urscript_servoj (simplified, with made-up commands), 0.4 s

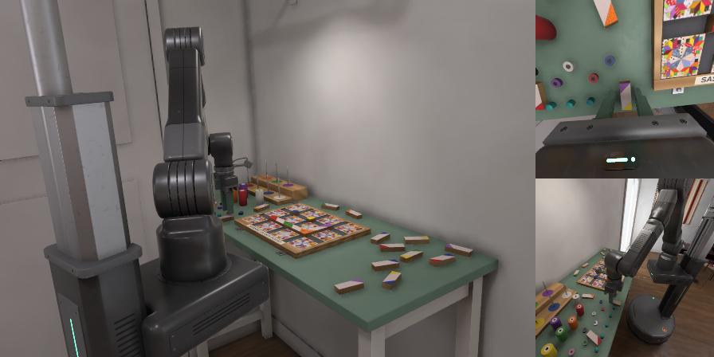R joints -46 52 85 0 43 65, 466 330 40, 0 0 -100, -33 -95 0, 34. Torso joints 475. Base. Camera -456 -707 478, 72 66 -24, 66 -75 -6
servoj([-0.8063, 0.9033, 1.4829, -0.0023, 0.7522, 1.1405])
rq_move(177)
set_torso([0.475])
set_base([0.000, 0.000, 0.0000])

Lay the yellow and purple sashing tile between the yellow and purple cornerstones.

servoj([-0.8058, 0.9451, 1.4825, -0.0021, 0.7147, 1.1406])
rq_move(255)
set_base([0.000, 0.000, -0.0003])
